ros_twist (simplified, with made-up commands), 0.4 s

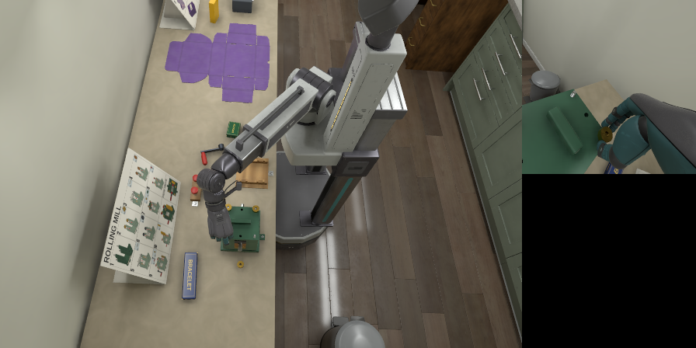R 372 531 180, 0 -1 -100, -26 97 -1, 22, tips 15 29 122, 24 65 123, 6 67 123, -9 32 79, -18 32 70. Base. Camera 337 926 1370, -7 -47 -88, -100 3 6

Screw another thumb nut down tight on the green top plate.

twist: {linear: {x: -0.003, y: 0.000, z: 0.000}, angular: {x: -0.01, y: 0.02, z: -2.07}}
gripper: {position: 0.003}
thumb: {thumb_x: 0.002, thumb_y: 0.036, thumb_z: -0.010}
index: {index_x: -0.002, index_y: -0.008, index_z: -0.004}
middle: {middle_x: 0.000, middle_y: -0.022, middle_z: -0.005}
ring: {ring_x: 0.001, ring_y: -0.001, ring_z: -0.011}
little: {little_x: 0.004, little_y: -0.003, little_z: -0.014}
cmd_vel: {linear: {x: 0.000, y: 0.000}, angular: {z: 0.000}}
